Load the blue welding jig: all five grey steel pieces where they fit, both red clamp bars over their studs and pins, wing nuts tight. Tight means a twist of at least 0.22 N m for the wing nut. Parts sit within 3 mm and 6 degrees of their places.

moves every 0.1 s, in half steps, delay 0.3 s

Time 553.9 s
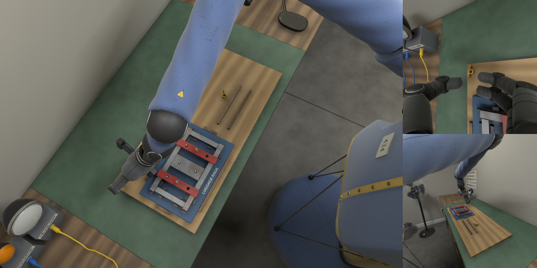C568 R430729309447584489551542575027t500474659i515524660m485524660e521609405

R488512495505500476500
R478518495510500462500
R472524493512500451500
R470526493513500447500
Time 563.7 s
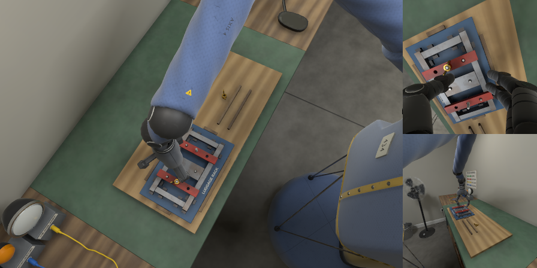C568 R467728319500600500444500583069t500455677i515547678m485547678e530587393

R461500476
R458498498t500497500
R461498516
R472498533t500501500
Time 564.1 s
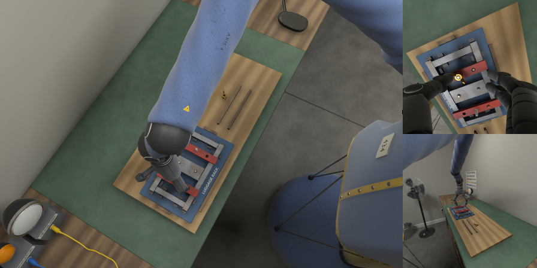C568 R464729312500600500443500582073t500451677i515547678m485547678e527588387

R488498541t500503500
R510496541t500505500
R528498535502498500500t500506499
R545500522t500505499
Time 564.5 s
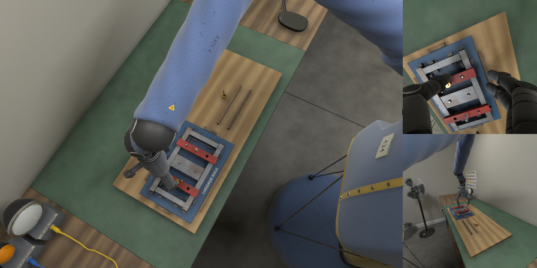C568 R457729316500600500443500582078t500447677i515547678m485547678e525590385

R550498500t500502500
R543498478
R532498464t500497501
R512500453e489502471
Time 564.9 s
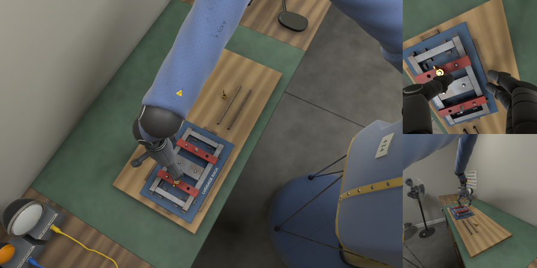C568 R462729322500600500443500582070t500454676i515547678m485547678e529588392

R492500452500498500500t500495501e484504463
R474500463t500495500
R463498478
R458500498t500497500
